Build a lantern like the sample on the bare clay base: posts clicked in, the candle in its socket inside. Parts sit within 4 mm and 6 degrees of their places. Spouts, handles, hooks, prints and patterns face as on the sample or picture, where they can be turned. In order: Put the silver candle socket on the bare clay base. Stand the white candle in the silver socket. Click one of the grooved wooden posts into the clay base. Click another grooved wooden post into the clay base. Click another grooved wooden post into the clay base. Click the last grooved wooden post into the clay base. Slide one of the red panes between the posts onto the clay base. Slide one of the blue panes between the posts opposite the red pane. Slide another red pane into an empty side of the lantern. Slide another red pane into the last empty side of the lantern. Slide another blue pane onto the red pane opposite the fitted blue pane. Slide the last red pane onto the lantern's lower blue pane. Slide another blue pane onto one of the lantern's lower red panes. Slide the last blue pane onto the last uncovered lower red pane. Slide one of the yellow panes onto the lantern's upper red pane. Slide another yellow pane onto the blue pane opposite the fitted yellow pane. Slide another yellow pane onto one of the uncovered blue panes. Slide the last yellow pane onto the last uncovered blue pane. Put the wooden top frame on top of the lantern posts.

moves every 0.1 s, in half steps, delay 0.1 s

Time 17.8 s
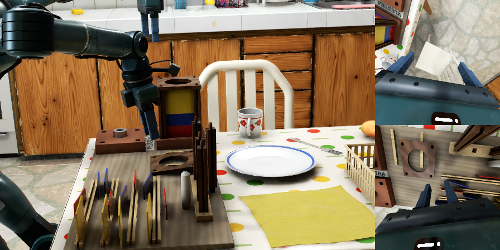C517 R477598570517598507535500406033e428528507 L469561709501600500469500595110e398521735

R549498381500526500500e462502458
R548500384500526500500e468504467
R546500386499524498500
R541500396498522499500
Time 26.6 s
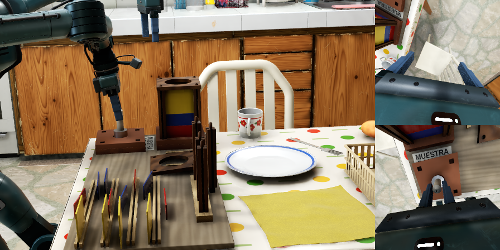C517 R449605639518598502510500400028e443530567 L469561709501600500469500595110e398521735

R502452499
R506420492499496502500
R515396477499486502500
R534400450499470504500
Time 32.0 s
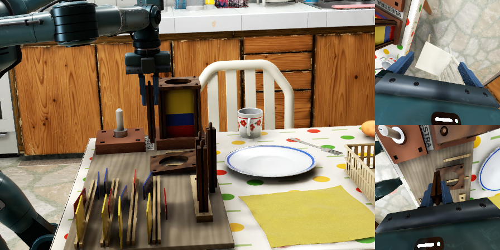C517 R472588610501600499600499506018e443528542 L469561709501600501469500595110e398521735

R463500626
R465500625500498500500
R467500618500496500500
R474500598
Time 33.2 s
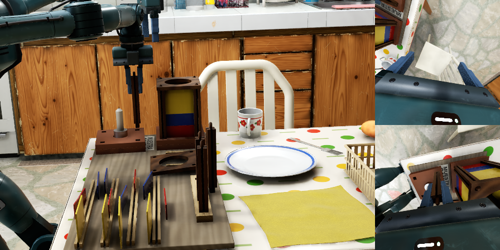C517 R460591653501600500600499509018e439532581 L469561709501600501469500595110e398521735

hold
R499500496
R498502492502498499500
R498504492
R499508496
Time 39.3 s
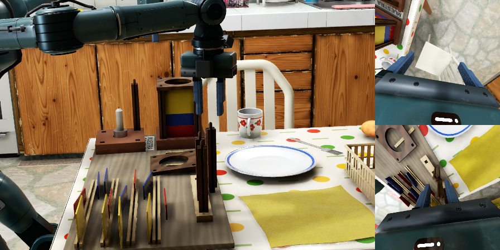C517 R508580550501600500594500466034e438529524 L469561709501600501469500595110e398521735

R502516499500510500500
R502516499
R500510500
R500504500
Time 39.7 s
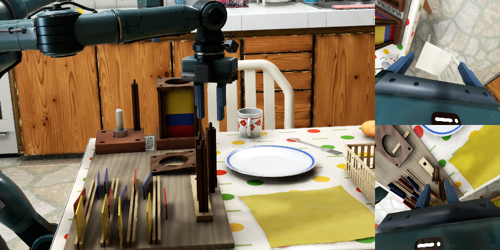C517 R509582550501600500591499459034e438530524 L469561709501600501469500595110e398521735

hold
hold
hold
R500516500500504500500
R499532498500508500500
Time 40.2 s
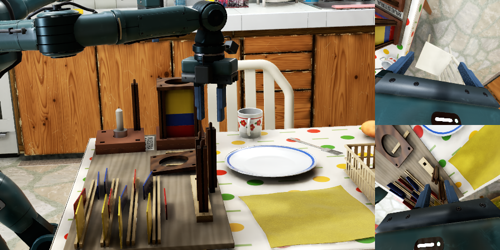C517 R509583550501600500591499459034e438531524 L469561709501600501469500595110e398521735

R499552498e499514498
R500562500e499522498
R500560500e500528500
R500552500e501524502
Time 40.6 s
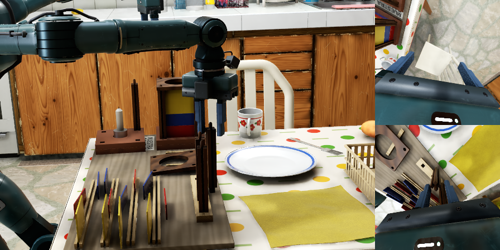C517 R509592549501600500590499456034e438534524 L469561709501600500469500595110e398521735

R500534500
R500516500500502500466
hold
hold
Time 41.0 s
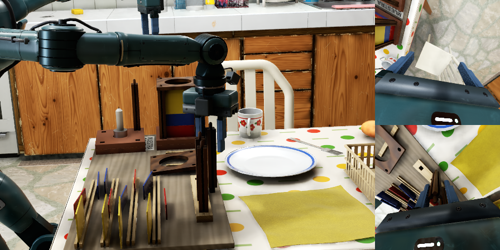C517 R509600549501600500590499456034e438538524 L469561709501600501469500595110e398520735

hold
R500498500
R500488500
R500474500
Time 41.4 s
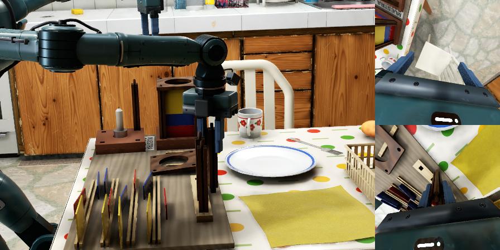C517 R509600549500600500589500455025e438538524 L469561709501600501469500595110e398521735

R500464500
R499458502
R491460515500496500500
R480464532500492500500
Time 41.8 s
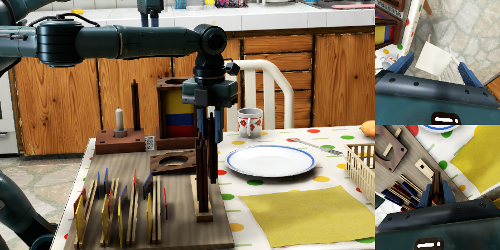C517 R509593549501600500590499455025e438535524 L469561709501600501469500595110e398521735

R463476564500488500500
R447490589500482500500
R437498606500478500500
R434500611500478500500
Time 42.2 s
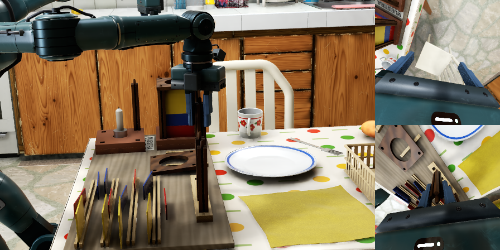C517 R501588562501600500593499464025e437532522 L469561709501600501469500595110e398521735

R432500611501478502500
R434500611501478502500
R434500611500478500500
R432502611500478500500e517490556
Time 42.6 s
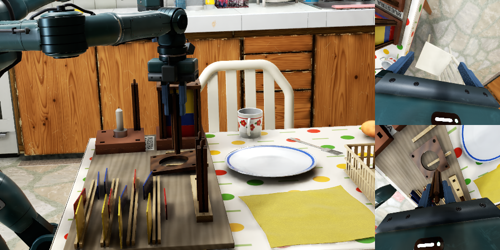C517 R488588585501600500598499479025e439531528 L469561709501600501469500595110e398521735

R432500611501478502500e517494564
R434500611501478502500e514496569
R434500611502478499500
R436500604502480499500
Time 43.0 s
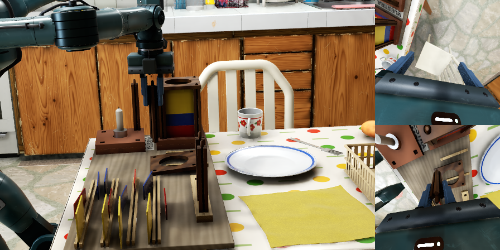C517 R473588609501600500600499496025e443530541 L469561709501600501469500595110e398521735

R448498586502482499500
R463502562500488500500
R482508534500494500500
R495514512
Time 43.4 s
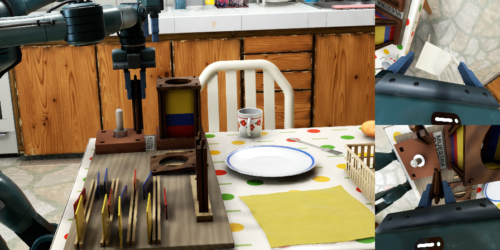C517 R462588628501600500600499508025e444530555 L469561709501600501469500595110e398521735

R500514500
R499512498
hold
hold
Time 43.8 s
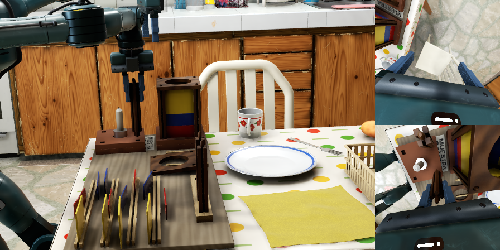C517 R462591629501600500600499509025e444531556 L469561709501600501469500595110e398521735

hold
R500500500500508500500
R499500498500520500500
R499500498500534500500
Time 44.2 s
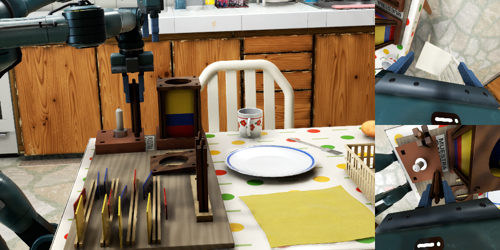C517 R462591629501600500600499507025e444532556 L469561709501600501469500595110e398521735

R501498498500544500500
R501498498500548500500
R501498496500550500500
R499500496500546500500
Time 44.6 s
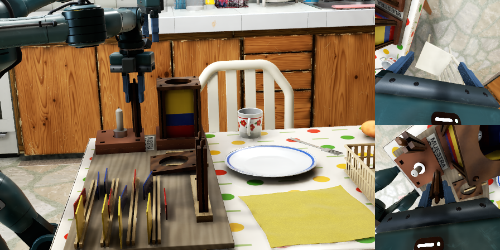C517 R462591629501600500597499478025e444531556 L469561709501600500469500595110e398521735

R499500496502540499500
R499500498502528499500
R500498500500514500500
R500500500500506500500
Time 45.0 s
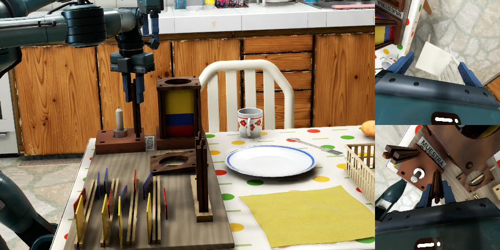C517 R462591628501600501587499451025e444531555 L469561709501600500469500595110e398521735

R500500500
hold
hold
R499502498
R497504497499500502500
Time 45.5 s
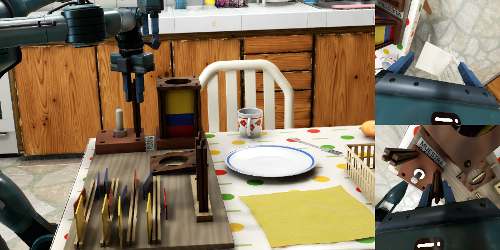C517 R462591628501600501586499448025e444531555 L469561709501600500469500595110e398521735

R497506497
R499508498
R500512500
R500512500
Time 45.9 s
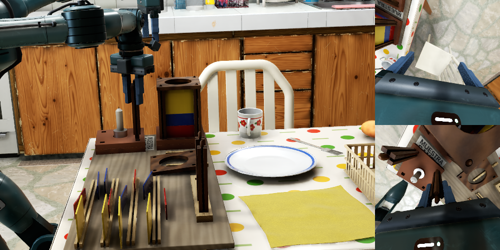C517 R461592627500600500586500448025e444532554 L469561709501600500469500595110e398521735

R500512500
R500512500
R500512500
R500510500
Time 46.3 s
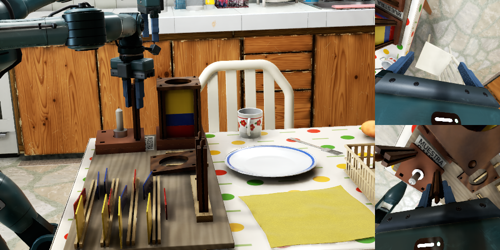C517 R461595627500600500586500448025e444533555 L469561709501600501469500595110e398521735

R498510501
R498512501
R498516501
R500520500
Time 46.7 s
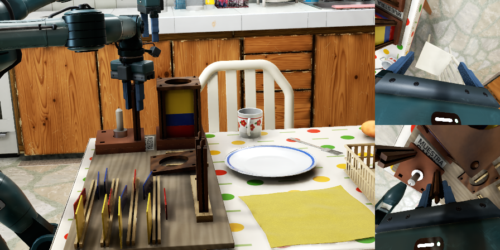C517 R461596627501600500586499448025e444534555 L469561708501600501469500595110e398521735

R498524501
R498528501
R500502500
hold
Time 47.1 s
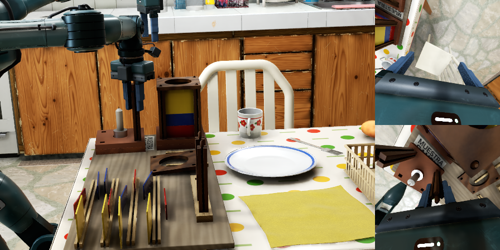C517 R461596627501600500586499448025e444534555 L468561708501600501469500595110e398521735

hold
hold
hold
hold
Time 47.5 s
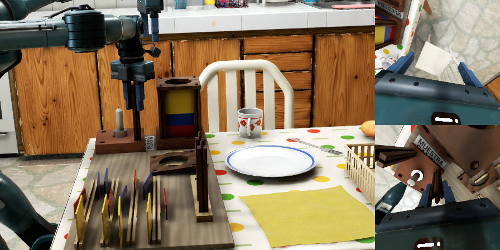C517 R461596627501600500586500448025e444534554 L469561709501600500469500595110e398521735

R498500501500500500515
R497496497
R491486482500498500500
R487472460500494500500
R484462426500488500500
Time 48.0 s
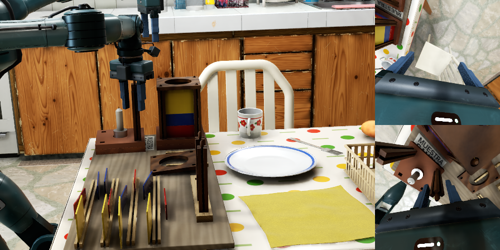C517 R461595626501600500586499449040e444533553 L469561709501600500469500595110e398521735

R484458394500484500493
R494458375499480502500
R507458370499478502500
R524460372498480501500
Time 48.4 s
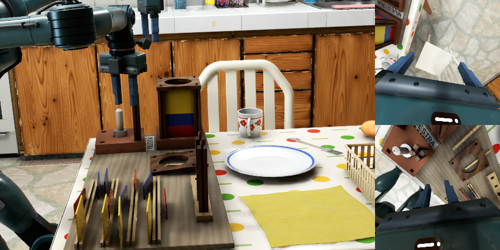C517 R458587606501600500591499459033e441529533 L469561708501600500469500595110e398521735

R537462374500480500500
R551474379500480500500
R562490382498480501500
R570498388498478501500e467500455
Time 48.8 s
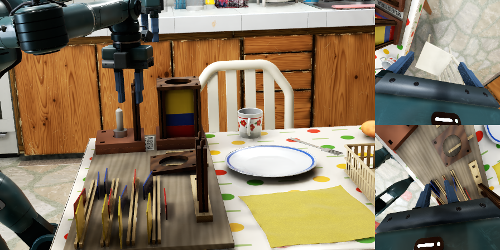C517 R465579579501600501596499473033e431527512 L469561709501600500469500595110e398521735

R575500393498478501500
R583500397500480500500
R585502401500480500500
R590500404499478498500
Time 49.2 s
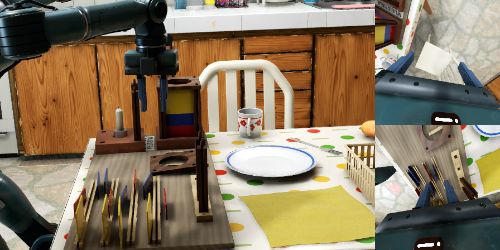C517 R481579556500600500599500488033e426528505 L469561709501600500469500595110e398521735

R589500412498480499500
R574500429498484499500
R555502450499488498500
R531506475499492498500
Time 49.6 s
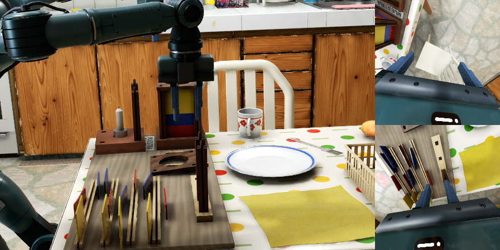C517 R498579537500600500600500501033e429529508 L469561709501600501469500595110e398521735

R513512493
R504514501
R501514502
R501508502500500500500
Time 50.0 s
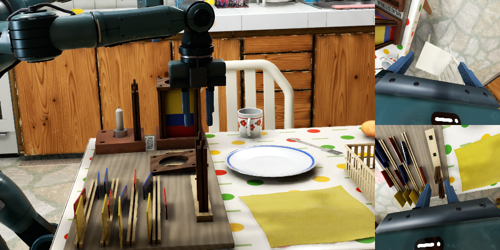C517 R502581533501600500600499505033e430530510 L469561709501600501469500595110e398521735

hold
hold
hold
R500516500500504500500
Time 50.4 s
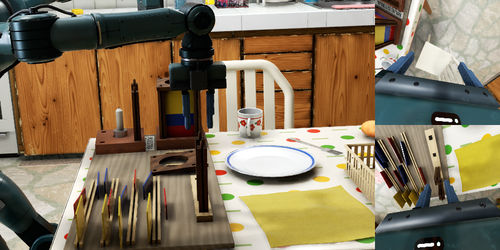C517 R502582534501600500600499505033e430531510 L469561709501600500469500595110e398521735

R501532498500508500500
R501552498
R499564498
R498564501
